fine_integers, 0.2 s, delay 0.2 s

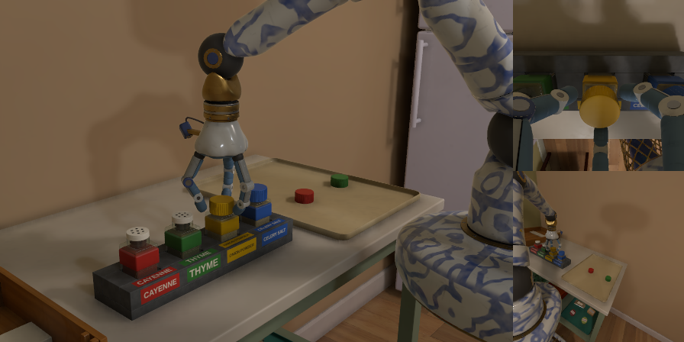R 453 298 108, 1 0 -100, -48 -88 -1, 54, tips 0 -34 146, 32 16 147, -28 20 147. Base. Camera -204 930 444, 64 -71 -29, -74 -67 0
45278,29815,10839,-30358,7838,-170,5357,0,-3446,14645,3209,1578,14687,-2786,1973,14659,0,0,0

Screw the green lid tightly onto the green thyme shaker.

44577,27442,13947,-30544,6019,-594,5361,0,-3491,14645,3027,1669,14684,-3008,1804,14635,0,-6,-3
